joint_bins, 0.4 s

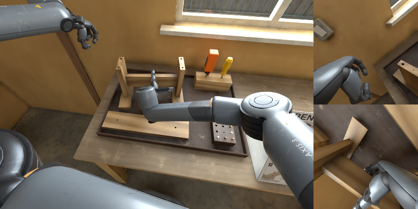R joints 76 7 -102 75 17 -59 -75, 623 189 953, 96 28 0, 1 -1 -100, 92, tips 17 -8 123, 29 101 124, 6 101 124, -17 101 121. L joints 78 103 -86 107 81 -45 37, 599 464 1113, 1 0 -100, -99 -12 -1, 9, tips 17 -29 107, 25 -64 109, 6 -44 75, -13 -40 67. Torso joints 718. Base. Camera 121 21 1464, 57 17 -80, 29 -96 0

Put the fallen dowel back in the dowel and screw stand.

128 128 128 128 128 128 128 201 128 135 128 127 121 128 128 120 128 128 123 128 128 128 128 128 128 128 128 23 128 128 128 128 128 128 128 128 128 128 128 128 128 128 128 128
